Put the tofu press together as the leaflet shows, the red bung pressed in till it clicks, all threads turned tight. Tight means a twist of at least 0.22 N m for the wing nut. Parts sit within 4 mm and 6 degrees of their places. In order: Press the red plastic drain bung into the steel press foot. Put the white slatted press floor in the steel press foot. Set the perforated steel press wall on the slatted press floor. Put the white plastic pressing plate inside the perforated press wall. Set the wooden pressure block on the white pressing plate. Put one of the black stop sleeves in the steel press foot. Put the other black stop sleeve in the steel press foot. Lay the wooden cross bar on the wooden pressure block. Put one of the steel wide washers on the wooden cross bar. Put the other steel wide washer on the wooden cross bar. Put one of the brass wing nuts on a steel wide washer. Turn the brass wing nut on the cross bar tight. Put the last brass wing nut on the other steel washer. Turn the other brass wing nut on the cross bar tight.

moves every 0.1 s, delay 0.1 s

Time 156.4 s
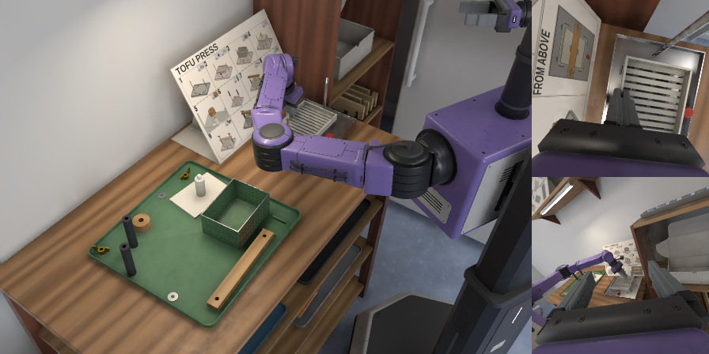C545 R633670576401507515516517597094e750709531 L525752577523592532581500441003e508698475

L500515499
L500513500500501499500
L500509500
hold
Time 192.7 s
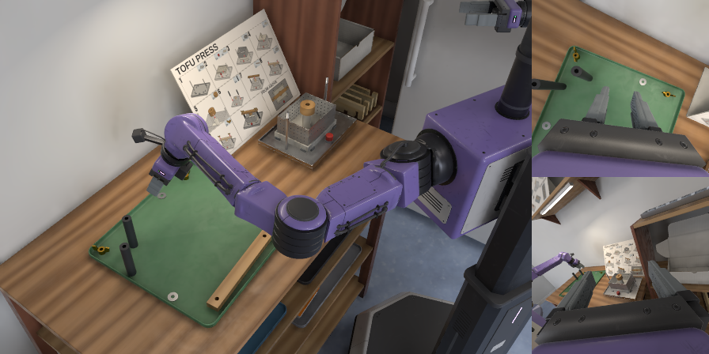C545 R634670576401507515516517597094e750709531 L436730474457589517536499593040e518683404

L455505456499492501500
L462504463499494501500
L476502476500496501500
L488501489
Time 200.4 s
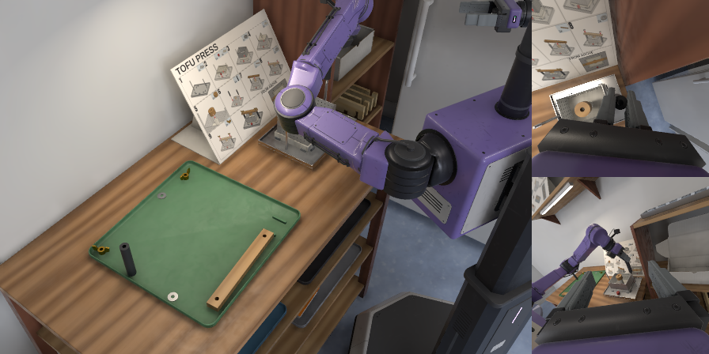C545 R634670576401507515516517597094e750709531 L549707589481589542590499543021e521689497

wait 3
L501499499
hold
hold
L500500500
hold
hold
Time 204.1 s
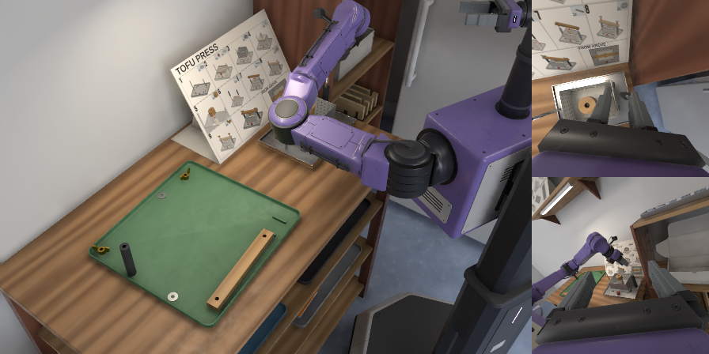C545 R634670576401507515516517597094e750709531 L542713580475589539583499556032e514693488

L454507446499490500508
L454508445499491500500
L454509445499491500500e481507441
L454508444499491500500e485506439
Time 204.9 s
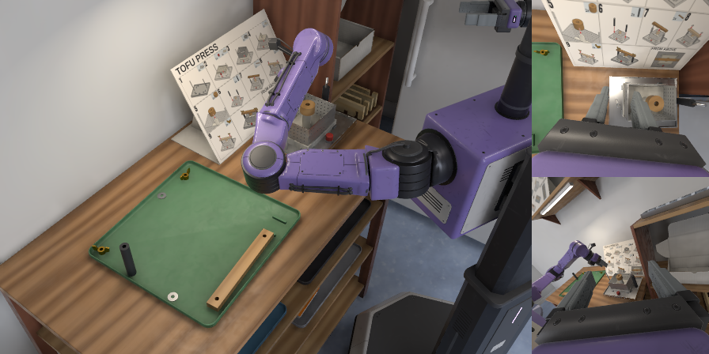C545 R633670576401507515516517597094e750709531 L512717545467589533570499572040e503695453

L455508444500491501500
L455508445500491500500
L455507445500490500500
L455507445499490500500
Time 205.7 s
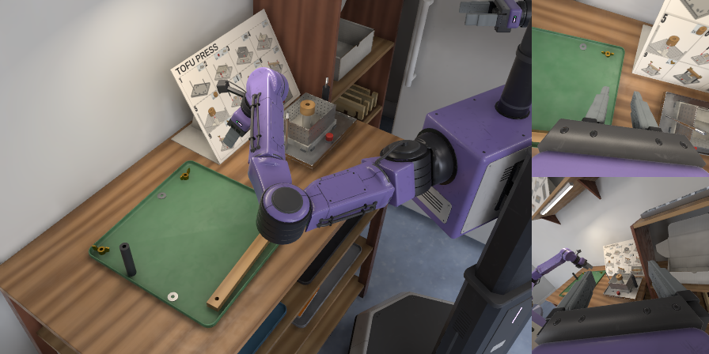C545 R634670576401507515516517597094e750709531 L481722508461589524552500585040e512685412

L456507445500491500500
L455507445500491500500
L455507446500490500500
L455507446499490500500
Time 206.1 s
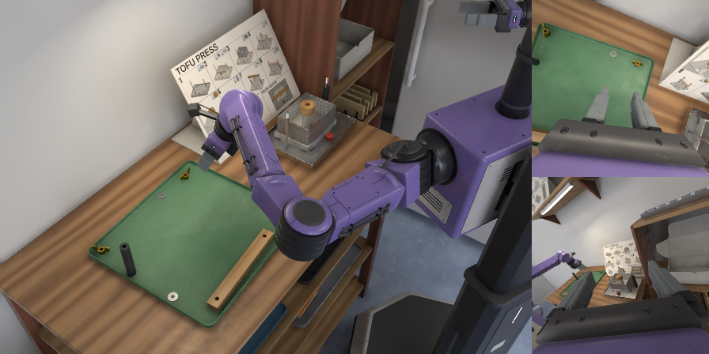C545 R634670576401507515516517597094e750709531 L466724490458589520543499590040e521682401

L456506446499491500500
L456507445500491500500
L456507445500491500500e508498493
L456507445500490501500
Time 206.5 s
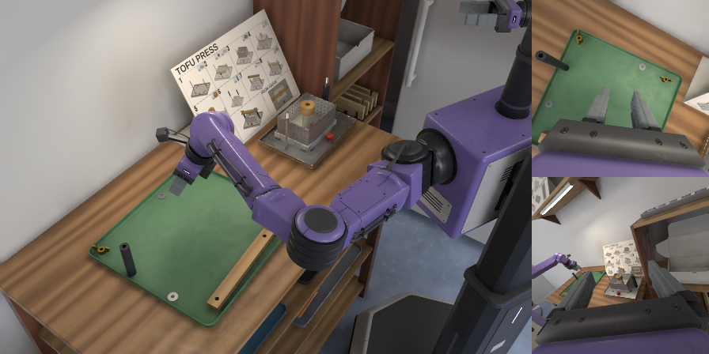C545 R634670576401507515516517597094e750709531 L450727471457589515533500594040e525682396

L456507445499490501500
L456506445500490501500
L456506446500491501500
L460506452500492500500
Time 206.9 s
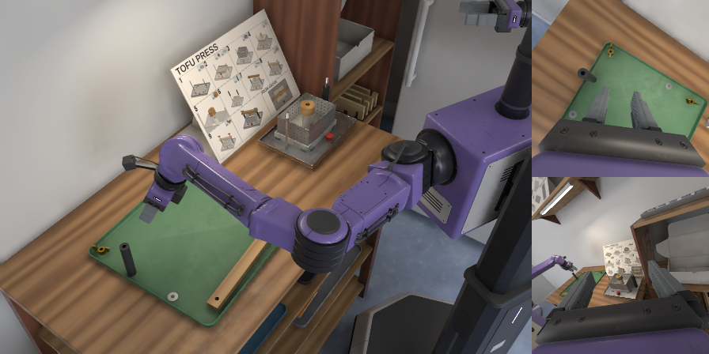C545 R634670576401507515516517597094e750709531 L435729452455589510522500598040e526682395

L467505460499493500500
L479503474
hold
L497500497
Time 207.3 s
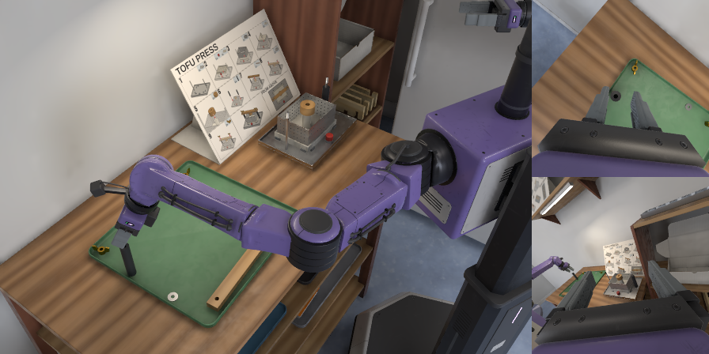C545 R633670575401507515516517597094e750709531 L423731438455589507514500599040e523684398

hold
hold
hold
hold
L500508501e501498500
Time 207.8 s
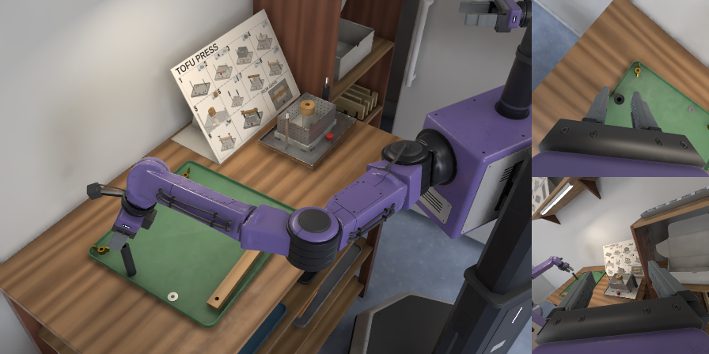C545 R633670576401507515516517597094e750709531 L422731437454589506513500599040e523684398

L500517502e501499500
L500525501
L500526501
L500522500
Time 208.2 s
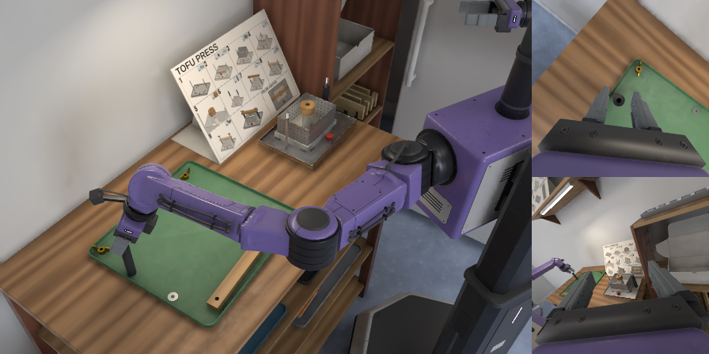C545 R634670576401507515516517597094e750709531 L422737437454589506513500599040e523684398

L500516500
hold
hold
L500501500
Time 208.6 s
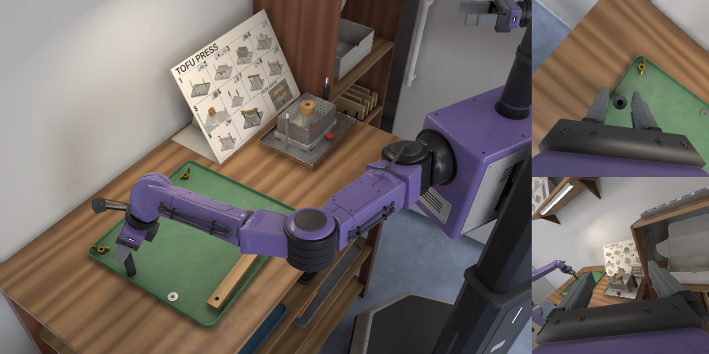C545 R633670576401507515516517597094e750709531 L422742437454589506513500599040e523685398

hold
L500500500500500500460
hold
hold
hold
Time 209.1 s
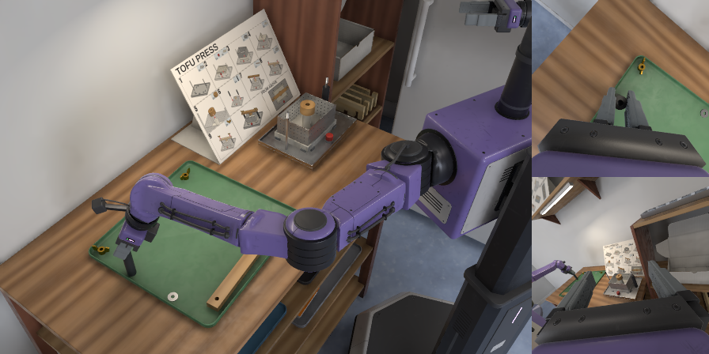C545 R633670576401507515516517597094e750709531 L422742437454589506513500599021e523685398

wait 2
L501485500
L502469502500501500500
L510460512500503500500
L520460523500506500500
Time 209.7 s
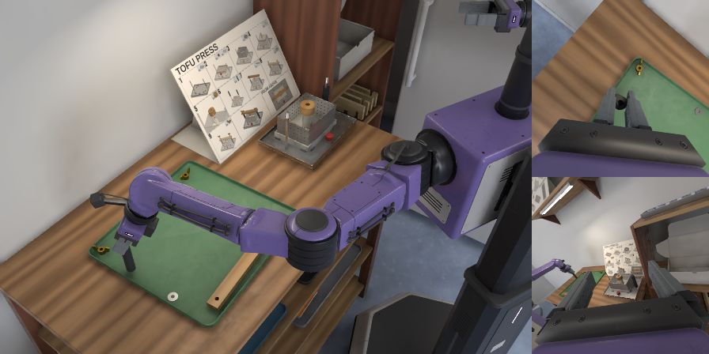C545 R633670576401507515516517597094e750709531 L422736438454589506514500599021e523684398

L531468536500508500500e510491492
L538476544500508500500e509491493
L542482548500508500500e507492495
L543484550500508500500e504495497
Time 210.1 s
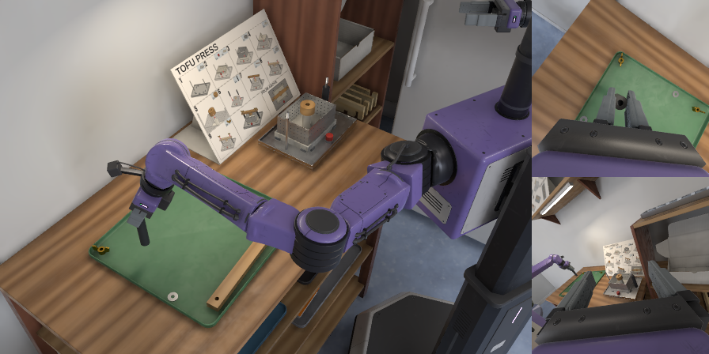C545 R633670576401507515516517597094e750709531 L433726450455589510522500598021e526682396

L543484550500509499500e502495499
L543484550501509499500
L544484550501509499500
L544484551500508500500
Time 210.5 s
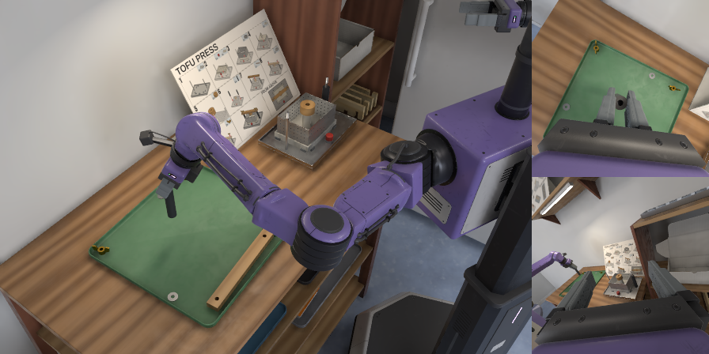C545 R633670576401507515516517597094e750709531 L449719468456589515533500594021e526680396

L544484551500508500500
L543484551500508500500
L543484550500508499500
L544484550500508499500e480503522
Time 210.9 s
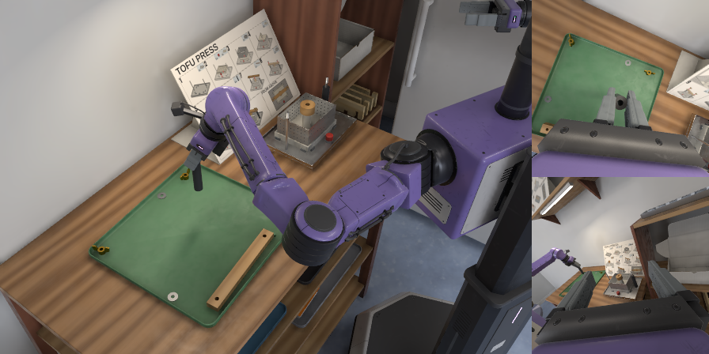C545 R634670576401507515516517597094e750709531 L462715483457588519540500591021e523681398

L544484550500509500500e478507525
L543484549500509500500e475513531
L543484550501508500500e473516538
L543484550501508500500
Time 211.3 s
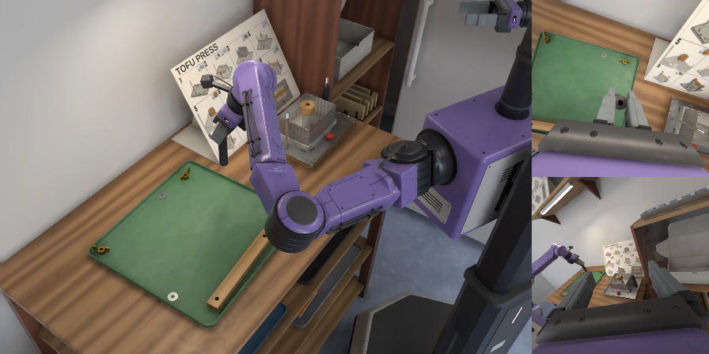C545 R634670576401507515516517597094e750709531 L479708502460589523550500586021e513685410

L543484550500508500500
L543483550500508500500
L543483550500508500500
Re500501500 L544483550500508500500e485500558
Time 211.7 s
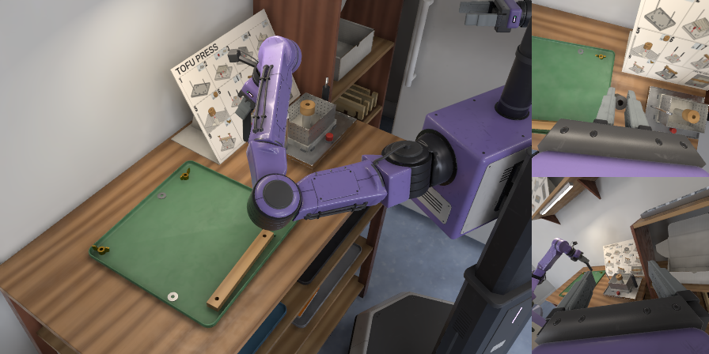C545 R633670576401507515516517597094e750709531 L492704517462589526557500582021e507688423

L544484549500509500500e489497558
L544484549500509500500e494493559
L543487549500508500500
L541493547501508500500
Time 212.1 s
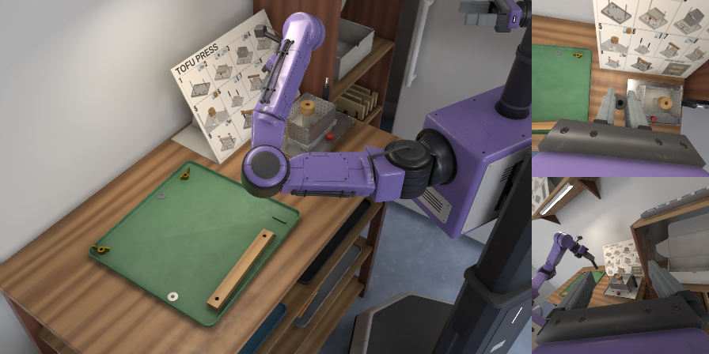C545 R633670576401507515516517597094e750709531 L507698534465589530565500576021e503687444

L532507536501506500500
L520520522
L509520509
L502512503
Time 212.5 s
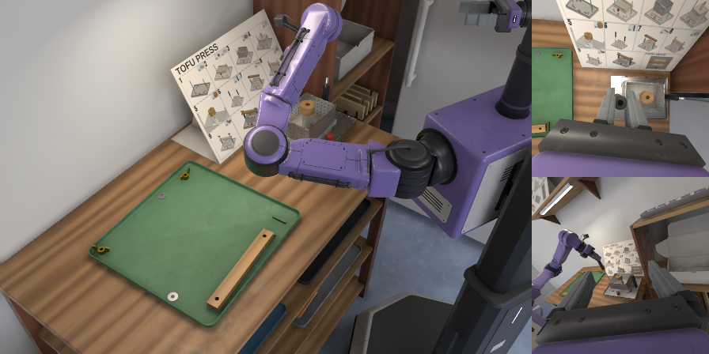C545 R634670576401507515516517597094e750709531 L517701546467589532570500572021e503687459

hold
L500501500500501500500
hold
hold
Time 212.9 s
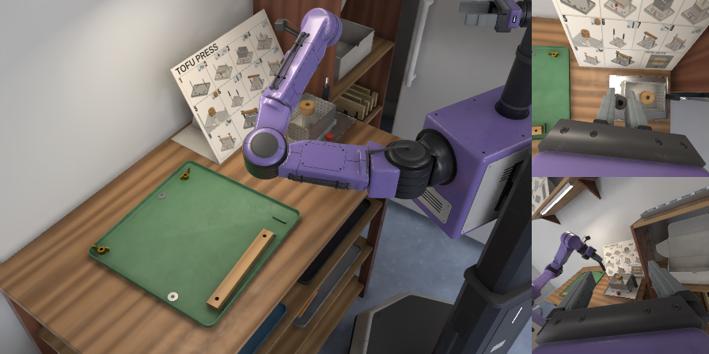C545 R634670576401507515516517597094e750709531 L518703546467589533570500571021e503688459

hold
hold
L500504500
L500509499
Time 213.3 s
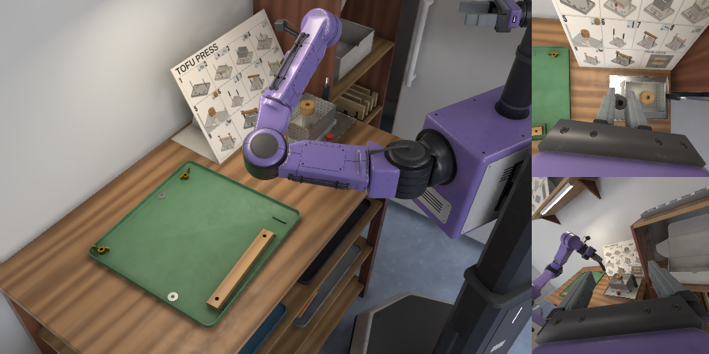C545 R633670576401507515516517597094e750709531 L518703546467589533570500571021e503688459

L500511499
L500510499
L500506500
L500503500
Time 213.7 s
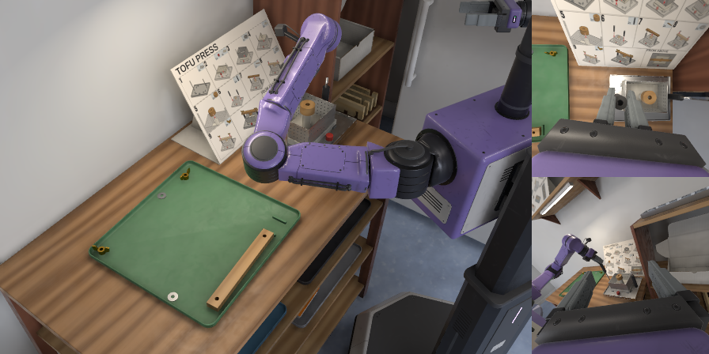C545 R633670576401507515516517597094e750709531 L518706546467589533570500571021e503690458

hold
hold
hold
L500513500
L500526500
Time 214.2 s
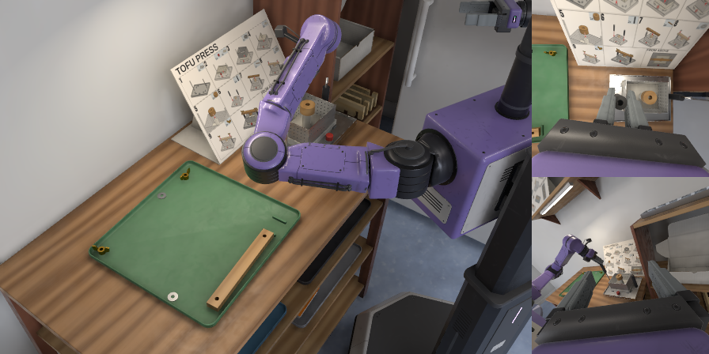C545 R634670576401507515516517597094e750709531 L518707546467589533570500571021e503690458

L500539500
L500544500
L500547500e501521491
L500547500e502521493
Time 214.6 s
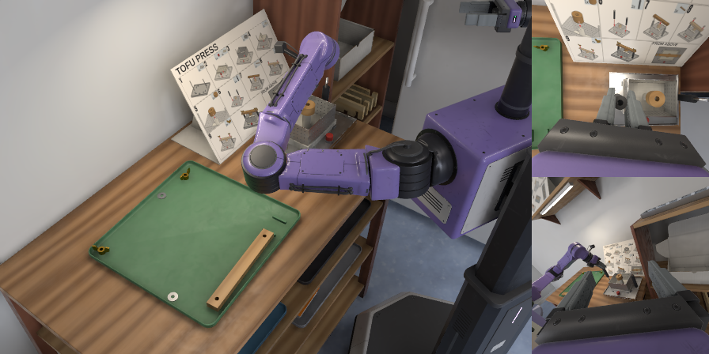C545 R634670576401507515516517597094e750709531 L518720546467589533570500571021e503695455

L500546500e502520492
L500543500
L500534499
L500524499
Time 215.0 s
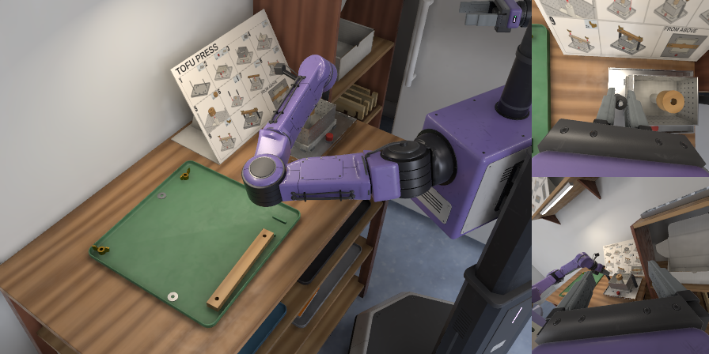C545 R634670576401507515516517597094e750709531 L518735546467589533570500571021e503702452

L500513500
L500506500499500500511
L500501500
hold
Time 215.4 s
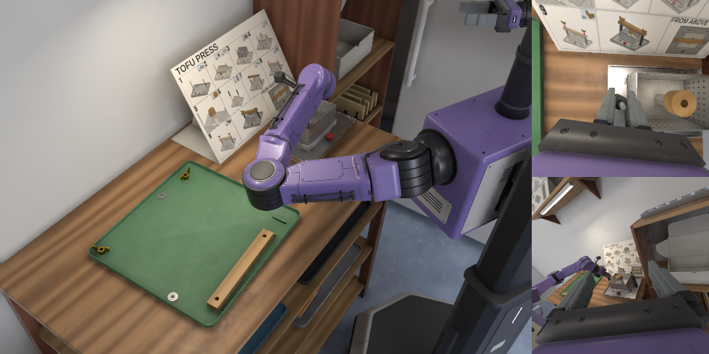C545 R634670576401507515516517597094e750709531 L518740546467589532570500571032e504704451

hold
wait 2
L500483500500501500500
L500466500500503500500
L501447500500508499500
